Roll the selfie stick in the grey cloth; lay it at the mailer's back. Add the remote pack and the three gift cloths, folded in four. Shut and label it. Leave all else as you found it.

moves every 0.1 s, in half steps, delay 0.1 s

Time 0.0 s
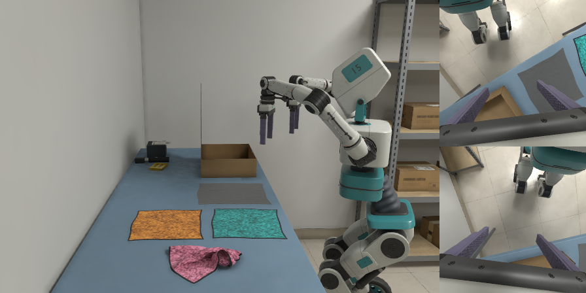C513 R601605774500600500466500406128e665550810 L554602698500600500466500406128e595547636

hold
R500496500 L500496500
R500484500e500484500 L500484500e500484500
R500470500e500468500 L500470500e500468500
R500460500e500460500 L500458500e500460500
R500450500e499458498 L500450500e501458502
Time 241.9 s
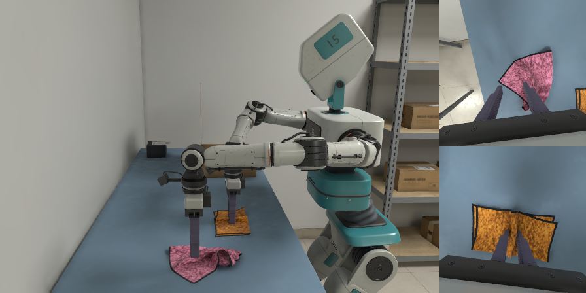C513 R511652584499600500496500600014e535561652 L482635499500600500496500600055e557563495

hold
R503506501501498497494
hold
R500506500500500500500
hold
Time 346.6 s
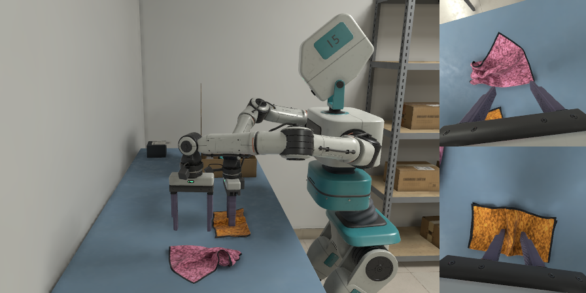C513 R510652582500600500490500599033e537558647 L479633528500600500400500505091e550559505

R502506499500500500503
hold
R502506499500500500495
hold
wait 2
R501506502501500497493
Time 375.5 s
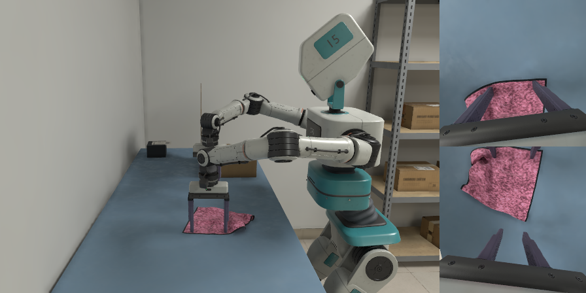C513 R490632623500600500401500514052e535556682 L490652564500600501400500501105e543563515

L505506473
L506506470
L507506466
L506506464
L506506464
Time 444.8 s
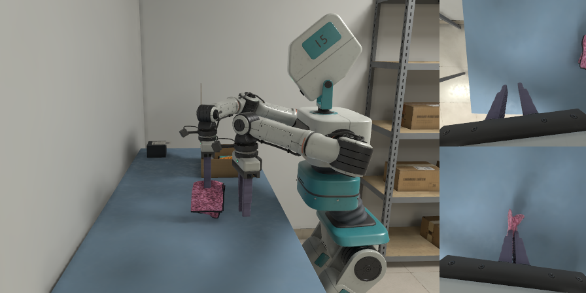C513 R489619590500600501493499600003e527551655 L518616521500600500478500598028e577560477

R516490554499502498500e498482563
R517490558499502498500
R515490558
R517490558
R518492560
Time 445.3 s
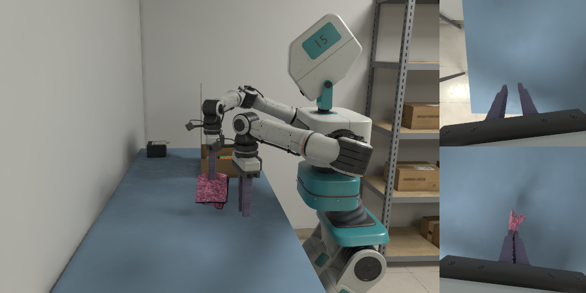C513 R493616606500600500494500600003e527546673 L518616521500600500478500598028e577560477

R516492562
R516494562
R516494562
R518496561
R518498561
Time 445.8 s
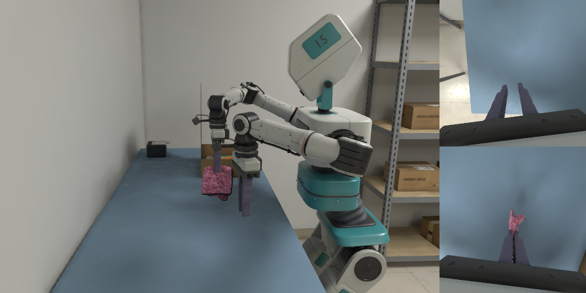C513 R498615623500600500494500600003e531544691 L518616521500600500478500598028e577560477

R517500564
R517500564
R517500564500502500500
R517500564
R518500566
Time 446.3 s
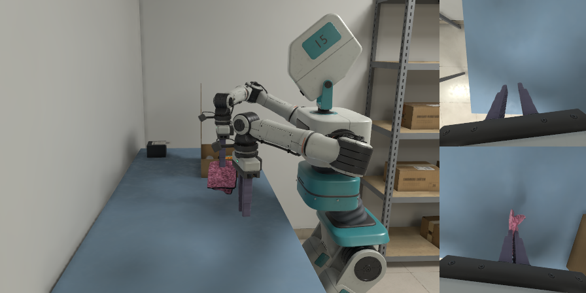C513 R503615641499600499495501600003e538546708 L518616521500600500478500598028e577560477

R518500566e537502555
R518500566
R519500568
R519500568
R519500568
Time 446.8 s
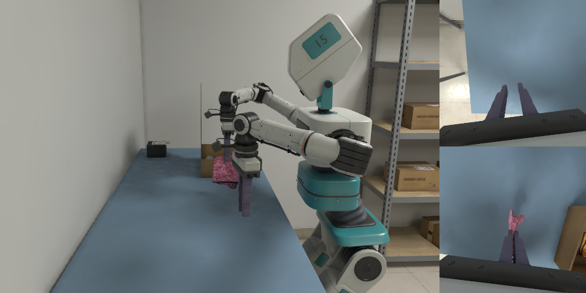C513 R508615659499600499495501600003e549549723 L518616521500600500478500598028e578560477

R519500568
R519500570502502499500
R517502570
R517502570
R518500572
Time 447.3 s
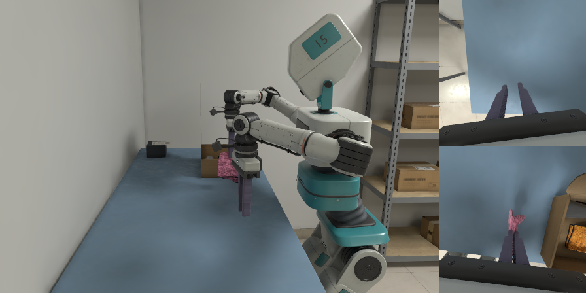C513 R513615679499600500496500600003e563556735 L518616521500600500478500598028e578560477

R520500572
R519502570e550522526
R514502556
R510500539
R506500521
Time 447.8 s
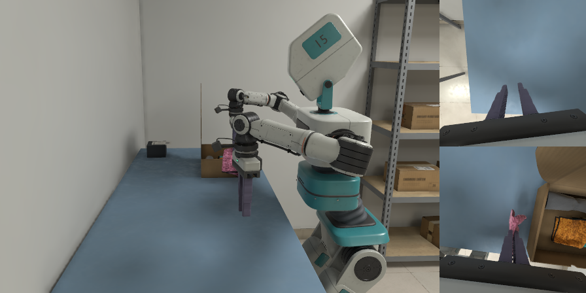C513 R518615696500600500496500600003e575562742 L518616521500600500478500598028e578560477

hold
hold
hold
hold
hold
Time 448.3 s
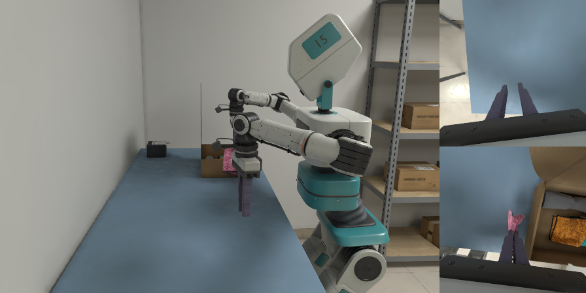C513 R518615696500600500496500600003e576562742 L518616521500600500478500598028e577560477

hold
hold
hold
hold
hold
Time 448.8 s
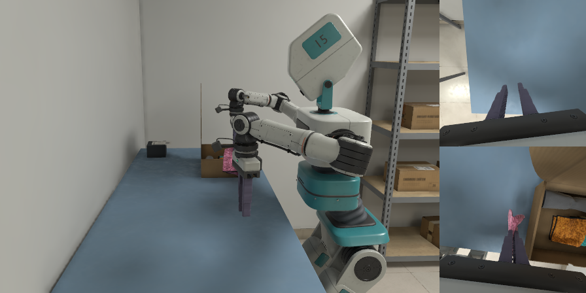C513 R518615696500600500496500600003e576562742 L518616521500600500478500598028e577560477

hold
hold
hold
hold
hold
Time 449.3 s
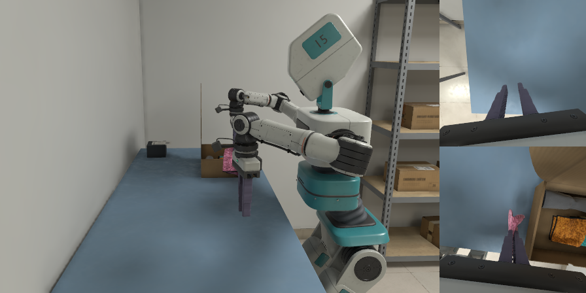C513 R518615696500600500496500600003e576562742 L518616521500600500478500598028e577560477

hold
hold
hold
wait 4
R488502509
R477502519497502499500
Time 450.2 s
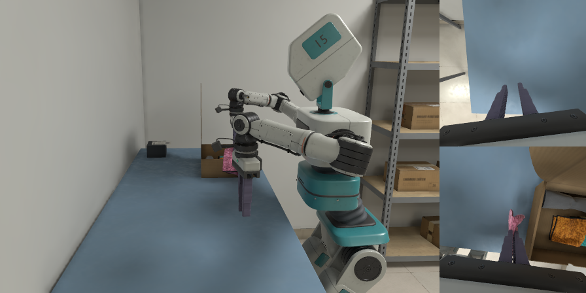C513 R517615697500600500496500600003e576562742 L518616521500600500478500598028e577560477

R476504528
R481506535498500501500
R494504536
R509502535498500501500
R515502535498500501500
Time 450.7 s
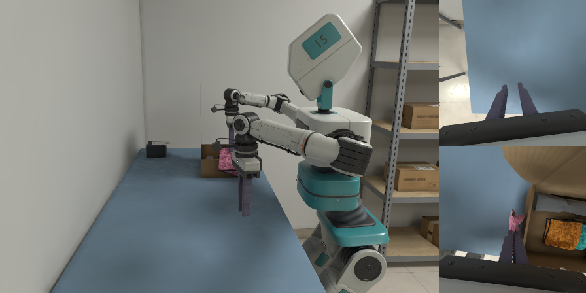C513 R514617706500600498496502600003e578565744 L518616521500600500478500598028e577560477

R518504536497500499500
R518502536496500500500
R516502537496500500500
R511502536496500500500
R507502536
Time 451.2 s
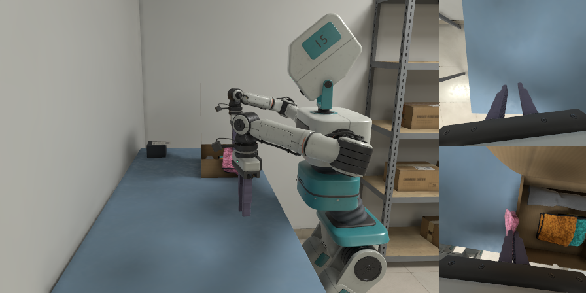C513 R519617716500600493496507600003e586570746 L518616521500600500478500598028e577560477

R504504539496500500500
R501508542494500500500
R499512543493500498500
R498512541493500498500
R497514537494500500500
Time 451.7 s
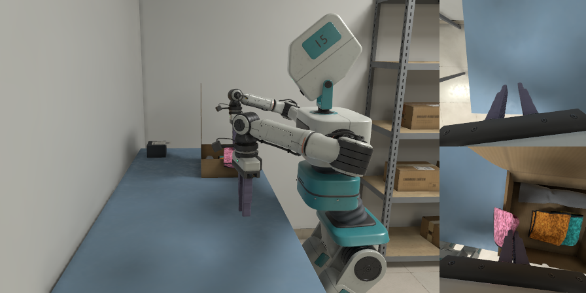C513 R519620728501599487496513599003e590573747 L518616521500600500478500598028e577560477

R497516533494500502500
R498520529494500500500
R498524524496500500500
R497528520496500500500
R496530518
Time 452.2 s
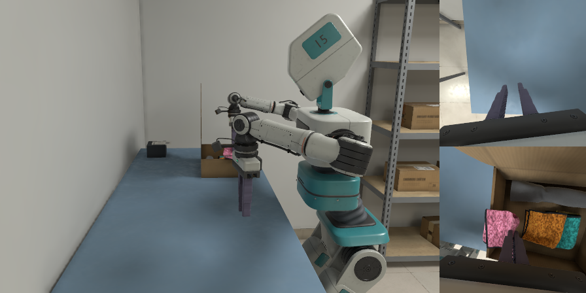C513 R518626735501598482496518598003e591574747 L518616521500600500478500598028e577560477

R496528518496500501500
R496526518496500501500
R498526518496500500500
R497526516496500500500
R495524517
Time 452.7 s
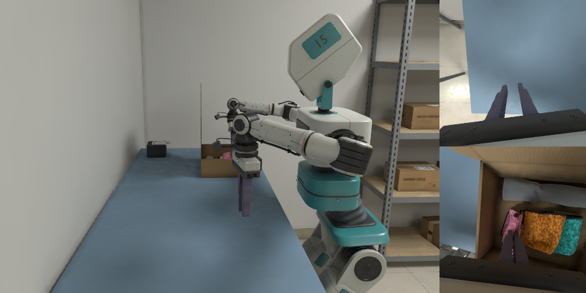C513 R517633740501598478496522597003e591575747 L518616521500600500478500598028e577560477

R498524518498500501500
R497522520496500501500
R498522524
R499522526
R500522528
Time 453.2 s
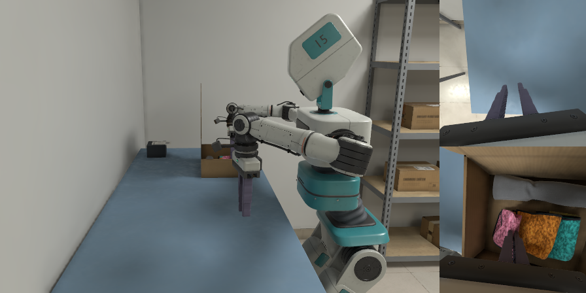C513 R517640747501597476496524597003e590575747 L518616521500600500478500598028e577560477

R498522529
R499520526
R499518522
R499516515
R500514511
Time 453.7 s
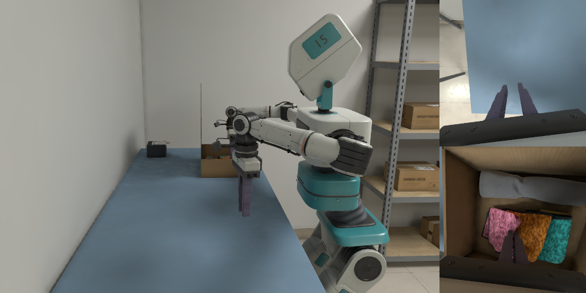C513 R516645753501597476496524597003e587575746 L518616521500600500478500598028e577560477

R500510506
R499504503
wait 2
R500500500500500500510
R500500500500500500506
hold
